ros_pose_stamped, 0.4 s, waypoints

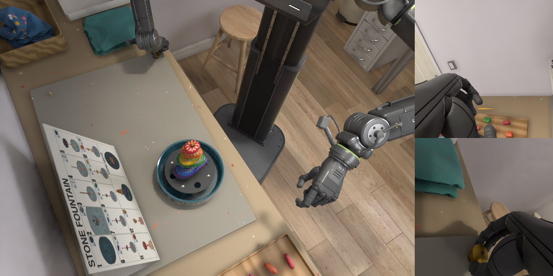R 172 -407 34, 0 0 -100, -96 -29 0, 21, tips 13 22 104, 20 55 105, 5 55 105, -8 34 54, -18 33 49. L 549 303 379, 40 -34 -85, -91 -25 -33, 20, tips 13 -16 91, 14 -62 91, 5 -37 62, -9 -34 56, -18 -33 50. Base. Camera 884 227 1068, -43 -21 -88, -55 83 7
right_pose: {position: {x: 0.1716, y: -0.4066, z: 0.0335}, orientation: {x: -0.804, y: 0.595, z: -0.002, w: 0.000}}
right_gripper: {position: 0.0205}
right_thumb: {thumb_x: 0.0129, thumb_y: 0.0221, thumb_z: 0.1041}
right_index: {index_x: 0.0200, index_y: 0.0553, index_z: 0.1051}
right_middle: {middle_x: 0.0053, middle_y: 0.0551, middle_z: 0.1049}
right_ring: {ring_x: -0.0084, ring_y: 0.0343, ring_z: 0.0536}
right_little: {little_x: -0.0180, little_y: 0.0330, little_z: 0.0485}
left_pose: {position: {x: 0.5493, y: 0.3029, z: 0.3792}, orientation: {x: 0.742, y: -0.614, z: 0.269, w: 0.003}}
left_gripper: {position: 0.0204}
left_thumb: {thumb_x: 0.0135, thumb_y: -0.0164, thumb_z: 0.0906}
left_index: {index_x: 0.0136, index_y: -0.0620, index_z: 0.0914}
left_middle: {middle_x: 0.0054, middle_y: -0.0366, middle_z: 0.0621}
left_ring: {ring_x: -0.0087, ring_y: -0.0340, ring_z: 0.0557}
left_little: {little_x: -0.0183, little_y: -0.0329, little_z: 0.0497}
base: {forward: 0.0000, left: 0.0000, turn_left: 0.000}

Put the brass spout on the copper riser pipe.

right_pose: {position: {x: 0.1732, y: -0.4046, z: 0.0411}, orientation: {x: -0.798, y: 0.602, z: -0.001, w: 0.000}}
right_gripper: {position: 0.0055}
right_thumb: {thumb_x: 0.0138, thumb_y: 0.0352, thumb_z: 0.1009}
right_index: {index_x: 0.0191, index_y: 0.0489, index_z: 0.1033}
right_middle: {middle_x: 0.0054, middle_y: 0.0481, middle_z: 0.1029}
right_ring: {ring_x: -0.0084, ring_y: 0.0342, ring_z: 0.0502}
right_little: {little_x: -0.0174, little_y: 0.0330, little_z: 0.0451}
left_pose: {position: {x: 0.5491, y: 0.3028, z: 0.3794}, orientation: {x: 0.742, y: -0.614, z: 0.270, w: 0.003}}
left_gripper: {position: 0.0205}
left_thumb: {thumb_x: 0.0136, thumb_y: -0.0158, thumb_z: 0.0906}
left_index: {index_x: 0.0136, index_y: -0.0613, index_z: 0.0913}
left_middle: {middle_x: 0.0054, middle_y: -0.0367, middle_z: 0.0619}
left_ring: {ring_x: -0.0087, ring_y: -0.0341, ring_z: 0.0558}
left_little: {little_x: -0.0179, little_y: -0.0329, little_z: 0.0495}
